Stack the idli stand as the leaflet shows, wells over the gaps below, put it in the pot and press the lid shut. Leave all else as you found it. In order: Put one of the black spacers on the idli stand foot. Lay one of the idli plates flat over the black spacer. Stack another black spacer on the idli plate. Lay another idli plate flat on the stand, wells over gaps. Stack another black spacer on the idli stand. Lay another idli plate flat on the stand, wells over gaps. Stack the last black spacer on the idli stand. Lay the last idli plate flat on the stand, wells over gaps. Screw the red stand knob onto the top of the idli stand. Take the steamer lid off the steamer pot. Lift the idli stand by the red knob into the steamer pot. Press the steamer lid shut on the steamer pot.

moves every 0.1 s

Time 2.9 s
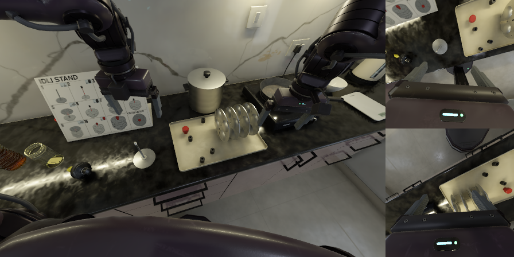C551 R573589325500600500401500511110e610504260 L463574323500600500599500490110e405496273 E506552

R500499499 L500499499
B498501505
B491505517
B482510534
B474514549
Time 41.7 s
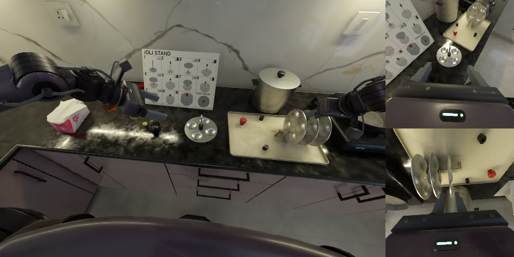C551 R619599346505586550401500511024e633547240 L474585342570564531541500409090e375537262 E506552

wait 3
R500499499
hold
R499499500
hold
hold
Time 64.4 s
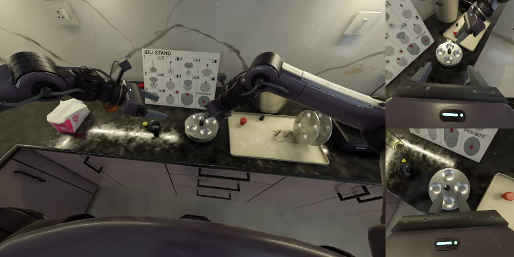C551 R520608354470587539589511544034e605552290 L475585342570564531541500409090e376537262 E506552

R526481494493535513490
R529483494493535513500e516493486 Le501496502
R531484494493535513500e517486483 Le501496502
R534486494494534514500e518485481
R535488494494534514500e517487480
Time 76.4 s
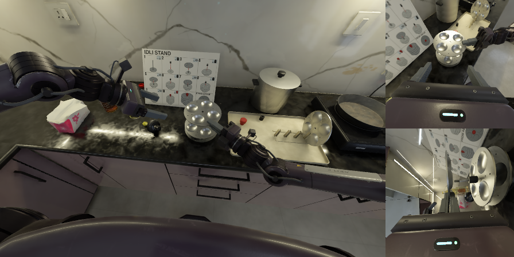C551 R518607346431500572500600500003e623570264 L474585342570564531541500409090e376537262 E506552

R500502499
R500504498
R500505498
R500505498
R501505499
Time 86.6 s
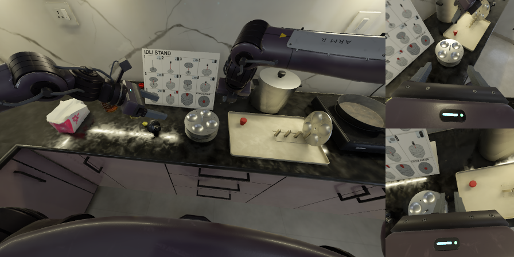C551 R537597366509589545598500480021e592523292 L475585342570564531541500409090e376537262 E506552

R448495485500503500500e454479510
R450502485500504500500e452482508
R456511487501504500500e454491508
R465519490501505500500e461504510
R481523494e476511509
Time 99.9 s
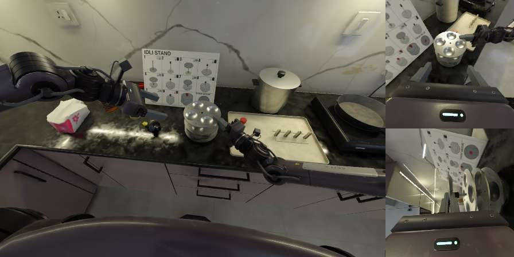C551 R526608352441500581500600500003e622567267 L474585342570564531541500409090e376537262 E506552

hold
hold
hold
R501499499
R502499499
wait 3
R500500499
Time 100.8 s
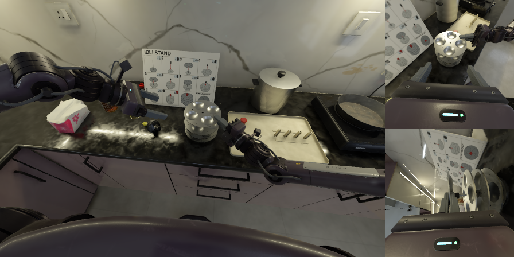C551 R526608353441500581500600500003e622567267 L474585342570564531541500409090e376537262 E506552

R500502499
R500504499
R500505499e496501506
R500505499
R500504499
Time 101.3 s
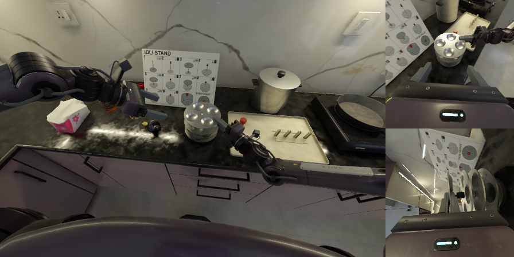C551 R526611353441500581500600500003e621568269 L474585342570564531541500409090e376537262 E506552

R500505499
R501504499
R501504499
R500503499
R500501499
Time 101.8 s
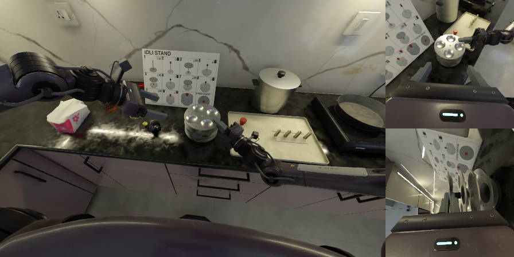C551 R526614353441500581500600500003e620570269 L474585342570564531541500409090e376537262 E506552

hold
hold
R501502499
R501505499500500500511
hold
hold
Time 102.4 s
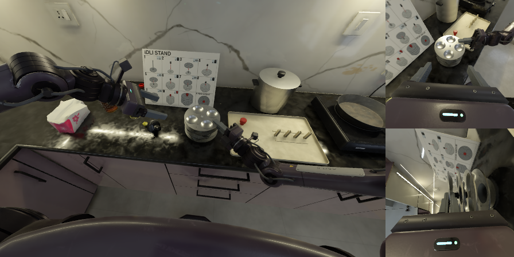C551 R526615353441500581500600500008e620570269 L474585342570564531541500409090e376537262 E506552

hold
hold
hold
hold
hold
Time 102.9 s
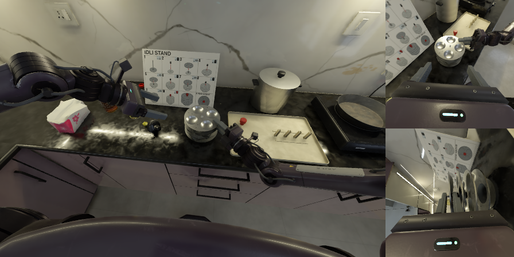C551 R526616353441500581500600500014e620570269 L474585342570564531541500409090e376537262 E506552

R500500498
hold
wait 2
R508499488
R516499477501499499500
R517500475503495493500e516492474
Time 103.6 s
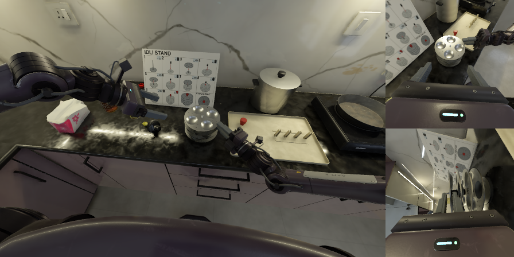C551 R530616347440501580502600501014e623569265 L475585342570564531541500409090e376537262 E506552

R514501478504489486500e516485473
R510503484506483478500e515480474
R508504490508478473500e512476480
R509505493509476471500
R512505494509476470521
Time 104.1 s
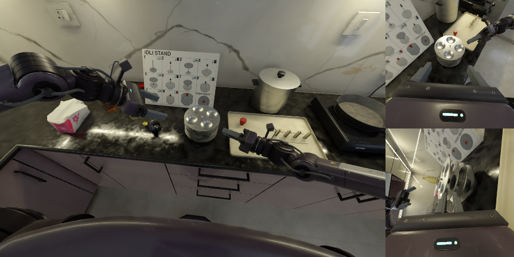C551 R536618340421524556542588523014e630559253 L474585342570564531541500409090e376537262 E506552

R514505494509475470500
R516506495509475470536
R518507497508475471500
R519507499508475471500
R520506503508474471500e488479528
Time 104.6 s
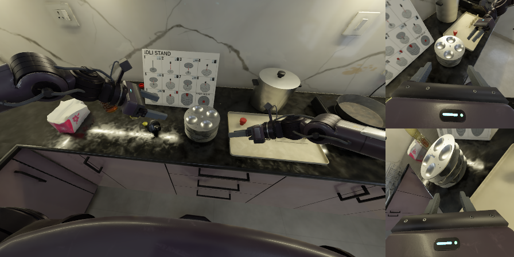C551 R545621339425561525561550561050e629547256 L474585342570564531541500409090e376537262 E506552

R521506505508474471500
R522505509508474471500e480477535
R522505513508473472500e473475539
R522504518507472472500e468478542
R522503523506472473500e462481543
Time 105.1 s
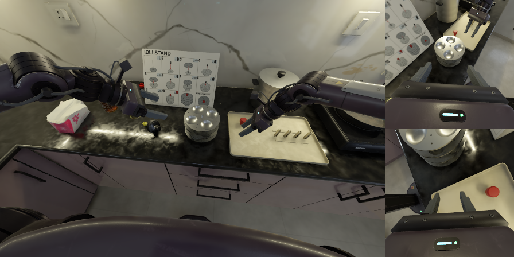C551 R558624347458590506537511592050e618535274 L474585342570564531541500409090e376537262 E506552

R522502532505471474500e452484546
R521501540505471474500e444491547
R517500545503474478500e438499545
R513500546501478482500
R509500538501484487500
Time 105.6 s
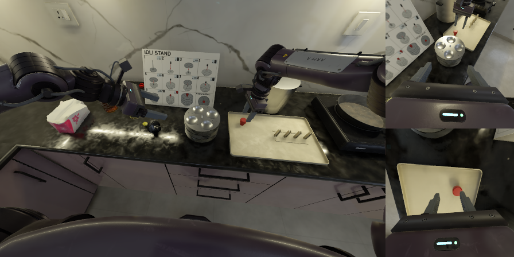C552 R568624369495600499492500600050e589530296 L475585342570564531541500409090e376537262 E506552

R505499526501489492500
R503500512
R501500503501498499500
hold
hold
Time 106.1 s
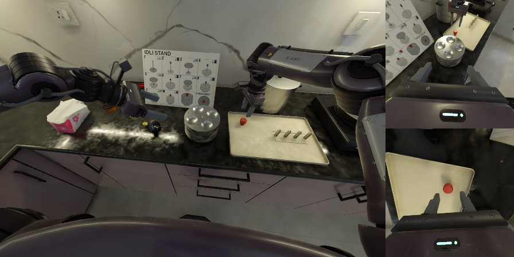C551 R568624375500600500484500599050e578533301 L475585342570564531541500409090e376537262 E506552

hold
hold
R503511496
R505522494
R505529495
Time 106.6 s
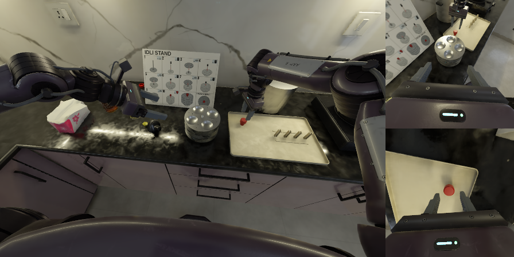C551 R570630374500600500484500599050e579535301 L475585342570564531541500409090e376537262 E506552

R503531496
R502528497
R501520498
R500510498
hold
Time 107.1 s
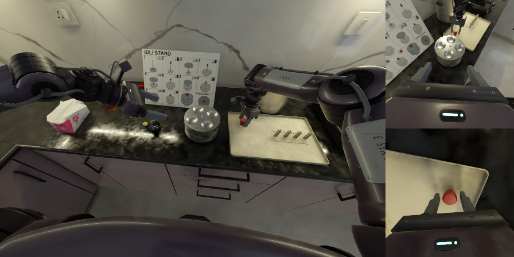C552 R570641373500600500484500599050e579542302 L475585342570564531541500409090e376537261 E506552

hold
R501499499500501500460
R501499499500501500460
R501500498500500500460
R501500498500500500460
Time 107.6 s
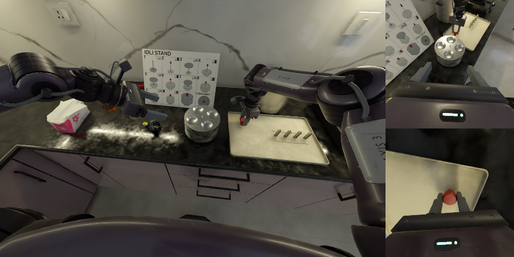C552 R570641373500600500485500599033e579542302 L475585342570564531541500409090e376537262 E506552

R501499498500500500467
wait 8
R502499498
hold
hold
hold
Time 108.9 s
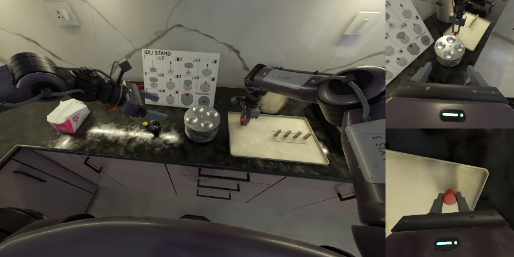C552 R570641373500600500485500599033e579542302 L475585342570564531541500409090e376537262 E506552

R500487498
R500473498501499500500
R496462496501496501500
R490457494500493502500
R480457492500491502500
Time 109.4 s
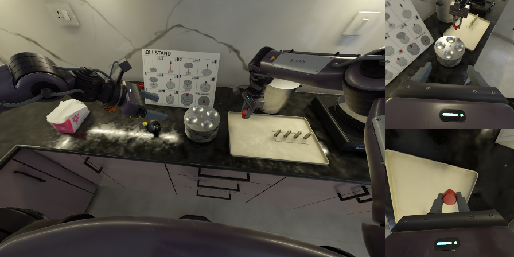C552 R568627373499600501479499598033e581532300 L474585342570564531541500409090e376537262 E506552

R469460490500489502500
R463464488501488501500
R460466488501489501500
R459470487500490501500
R458472486500490501500
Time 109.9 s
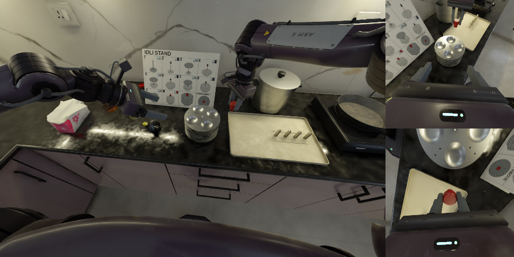C551 R545606366496600501458497591033e577519296 L475585342570564531541500409090e376537262 E506552

R456476486500489501500
R454479487500489501500
R453485487500488500500
R453492487500487499500
R458504489500487497500
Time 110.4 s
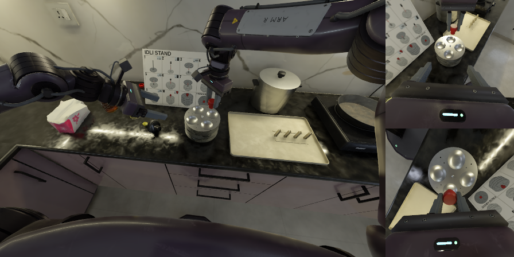C551 R520598360497600501438498579033e565513295 L475585342570564531541500409090e376537262 E506552

R468515492500488497500
R483520495500492498500
R496519498
R501512498
hold
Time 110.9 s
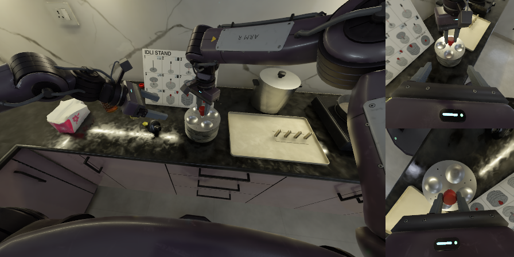C552 R513606358500600500431500572033e557517297 L475585342570564531541500409090e376537262 E506552

R501499498500500500500
hold
hold
R501501499
R501502498
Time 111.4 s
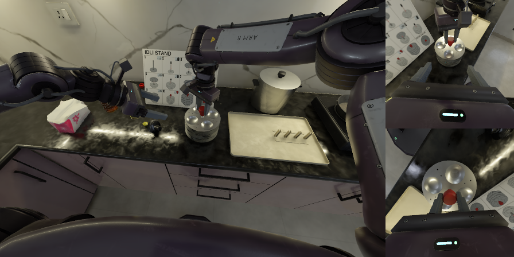C551 R513607359500600500431500572033e557517297 L475585342570564531541500409090e376537262 E506552

R501503498
R501504498
R501505499
R501506499
R501500499
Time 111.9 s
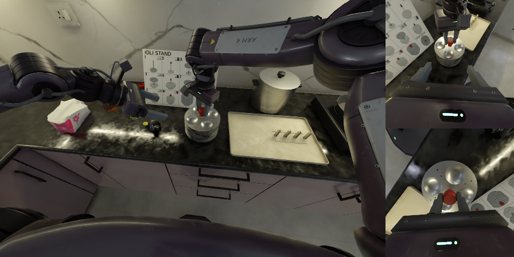C551 R513608359500600501431500572033e557518299 L475585342570564531541500409090e376537263 E506552

hold
hold
hold
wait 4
R501501498
hold
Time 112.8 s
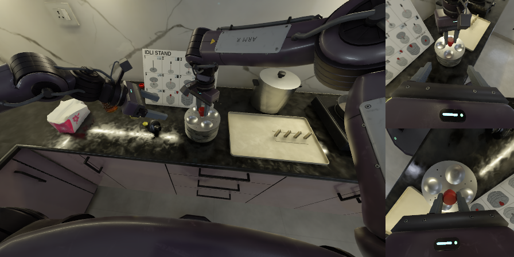C551 R513608359500600500431500572033e557517298 L475585342570564531541500409090e376537262 E506552

hold
R501501499
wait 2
R502502499
R502501498
hold
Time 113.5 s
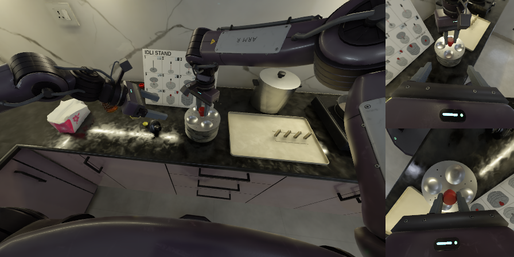C551 R513608359500600500431500572033e557517298 L475585342570564531541500409090e376537262 E506552

R502502497
R501502497
R500501497
R500501498
hold
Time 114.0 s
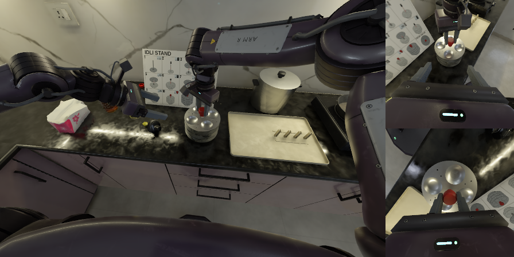C551 R513608358500600500431500572033e557517298 L475585342570564531541500409090e376537262 E506552

R499502499
hold
R500501500
R501501501
hold
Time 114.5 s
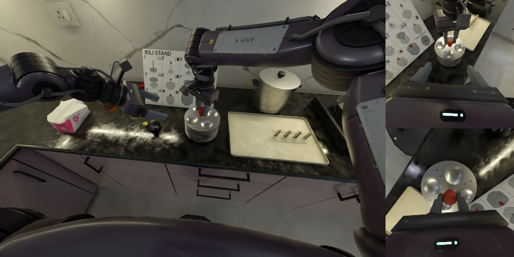C551 R512608359500600500431500572033e556518298 L475585342570564531541500409090e376537262 E506552

R502502500
R504502499
R504501498
R504501497
R504501497
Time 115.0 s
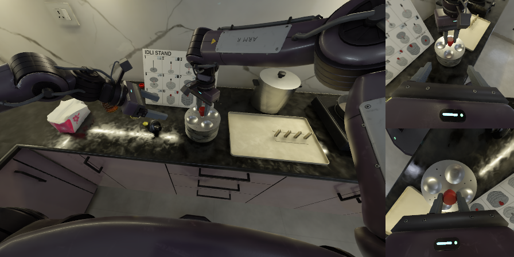C551 R513608359500600500431500572033e557517298 L475585342570564531541500409090e376537262 E506552

R504502497
R502501497
R501501497
R500501498
hold
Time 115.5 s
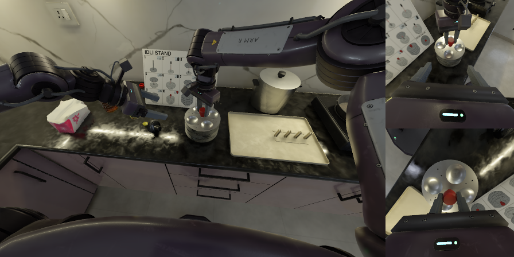C551 R513609358500600500431500572033e557518298 L475585342570564531541500409090e376537262 E506552

R501501498
R501501498
R501501498
R501501498
R501502498
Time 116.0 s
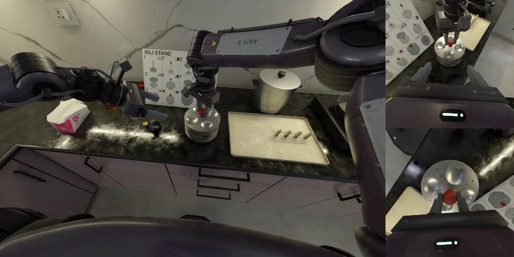C551 R513609358500600500431500572033e558518298 L475585342570564531541500409090e376537262 E506552

R501502498
R501502498
R501502498
hold
R501502498
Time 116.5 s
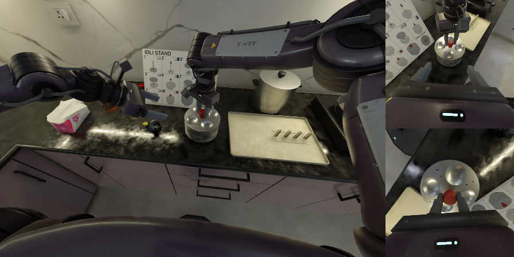C551 R513611358500600500431500572033e557519298 L475585342570564531541500409090e376537262 E506552

hold
R501503498500500500500
R501503498499500500500
R501502498
hold
hold
hold
R501499499500500500500
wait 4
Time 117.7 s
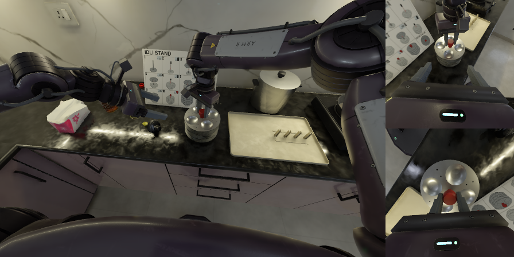C551 R513611359500600500431500572033e557519298 L475585342570564531541500409090e376537262 E506552

R501500499
R501501499
R501502499500507500500
R501503499500525500500
R501502499500540500500
R501502499500545500500
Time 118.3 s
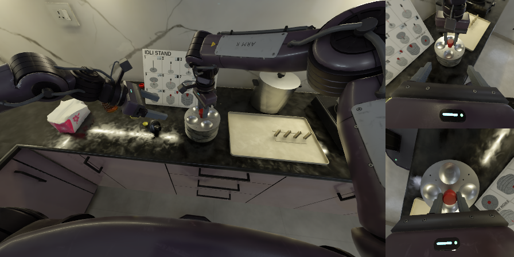C551 R513611359500600499466501594033e558521300 L475585342570564531541500409090e376537262 E506552

R501502499500546500500
R501502499500546500500
R501502499500546500500
R501502499500546500500
R501502499500546500500
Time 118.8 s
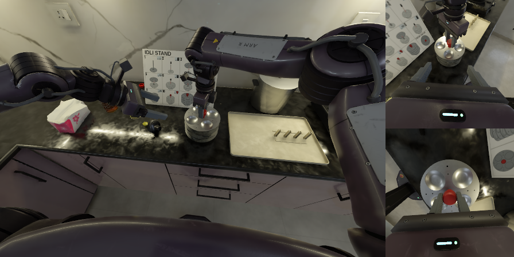C551 R513611359500600499542500591033e560527302 L475585342570564531541500409090e376537262 E506552

R501502499500546500500
R501502499500546500500
R501502499500546500500
R501501499500547500500
R501502499500547500500
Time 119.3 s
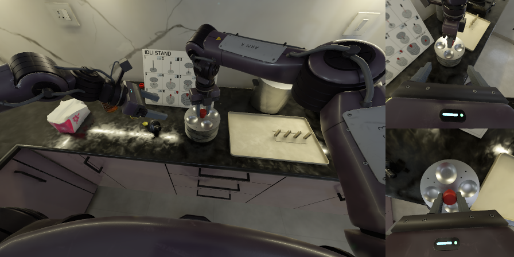C551 R513611359500600499598500519033e561532303 L475585342570564531541500409090e376537262 E506552

R501502499500546500500
R501502499500546500500
R501501499500546500500
R501502499500546500500
R501502499500546500500
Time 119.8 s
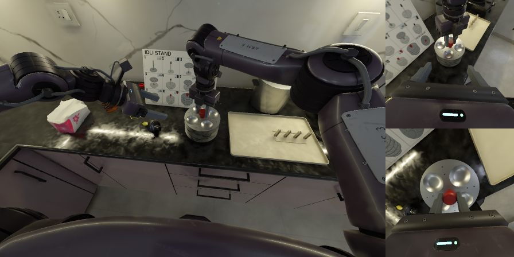C551 R513611359500600500578500438033e561534304 L475585342570564531541500409090e376537262 E506552

R502502499500546500500
R502502499500546500500
R502502499500546500500
R502502499500546500500
R502502499500546500500
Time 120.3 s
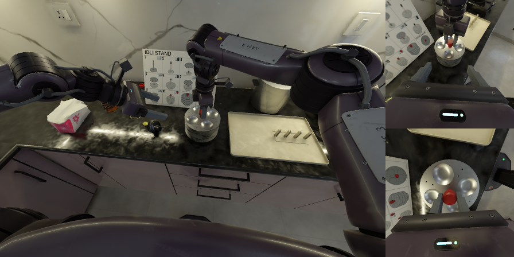C551 R513611359500600500504500400033e561534304 L475585342570564531541500409090e376537262 E506552

R502502499500546500500
R502502499500546500500
R502502499500546500500
R502501499500546500500
R502502499500546500500
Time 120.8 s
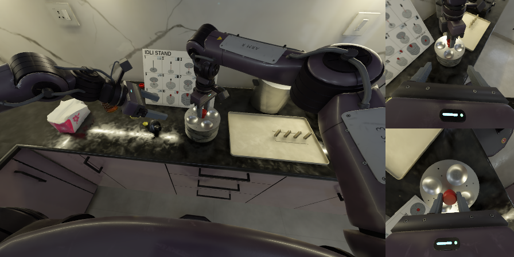C551 R513611359500600500433500426033e561534304 L475585342570564531541500409090e376537262 E506552

R501502499500546500500
R501502499500547500500
R502501499500547500500
R501502499500546500500
R501502499500545500500
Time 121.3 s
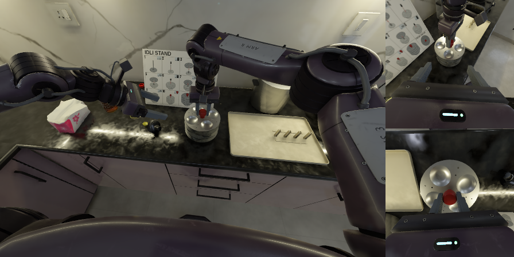C551 R513611359500600500401500512033e561534304 L475585342570564531541500409090e376537262 E506552

R501502499500532500500
R501502499500514500500
hold
hold
R501500499500500500513
R501500498500497500500e498494498
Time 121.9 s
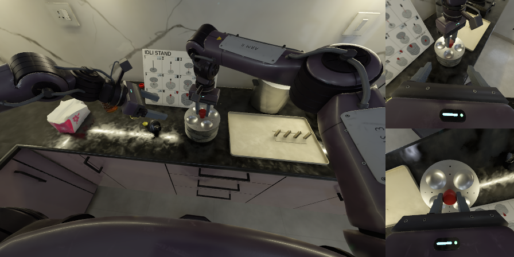C551 R513611359500600500405500532033e561534304 L475585342570564531541500409090e376537262 E506552

R501500498500478500500e494481495
R501500498500457500500e490472492
R501500498500448500500e490476492
R502499498500447500500
R502499498500447500500
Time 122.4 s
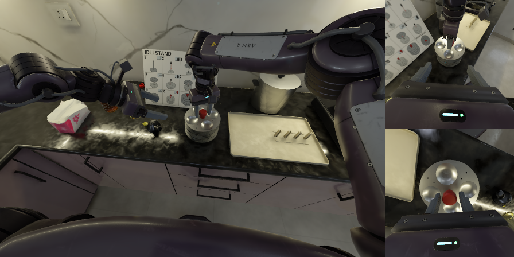C551 R513611359500600499408500460046e558523300 L475585342570564531541500409090e376537262 E506552

R501499498500447500500
R501499499500447500500
R501500499500447500500
R501499499500447501500e496499499
R501499498500446501500e498501500
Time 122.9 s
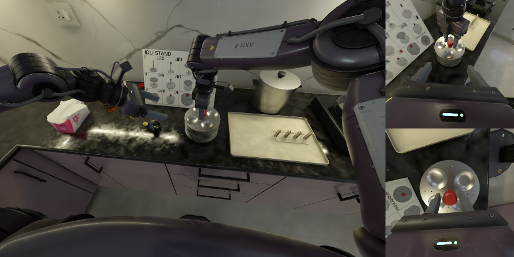C551 R513611359500600499485499401046e556518298 L475585342570564531541500409090e376537262 E506552

R501500498500446500500e498502500
R501499499501447500500e497502501
R501499499500447500500e497503501
R501499498500447500500e497502501
R501500498500447500500e497501500
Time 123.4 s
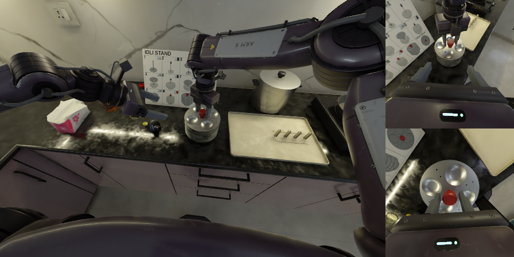C551 R513611358500600499576499435046e556518298 L475585342570564531541500409090e376537262 E506552

R501500499500447501500e497501500
R501499498500447500500e498503501
R501499498500446500500e498502501
R501500499500446500500e498503501
R501500499500447500500e498504501
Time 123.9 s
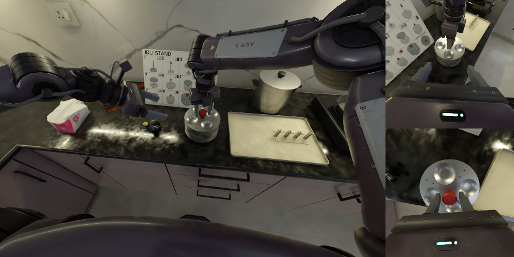C551 R513611359500600499595500531046e556517298 L475585342570564531541500409090e376537262 E506552

R501499498500447500500e498503501
R501499498500447501500e498500500
R501499499500446501500e497501500
R501499499500446500500e498502500
R501499499500447500500e497504502
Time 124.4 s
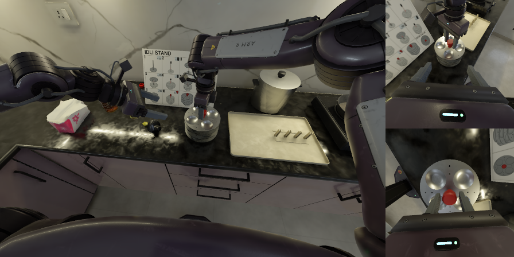C551 R513611359500600500524500597046e556517298 L475585342570564531541500409090e376537262 E506552

R501500498500447500500e497502501
R501500498500447500500
R501499498500450500500e493495497
R501498498500469500500
R501499499500489500500
